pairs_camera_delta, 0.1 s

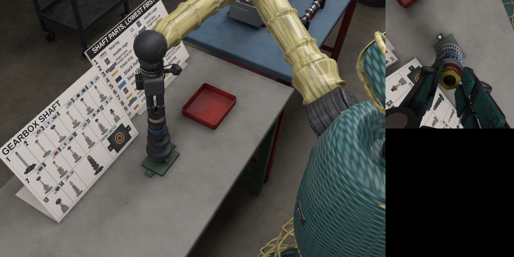R -111 -63 1284, -1 64 77, 16 76 -63, 29. Base. Camera 1223, 0 -64 -77

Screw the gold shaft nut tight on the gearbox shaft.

position x=+0 y=+0 z=+1 rotation rx=-0.1 ry=+15.0 rz=+17.4 grip=-15 | base forward=+0 left=+0 turn_left=+0.0
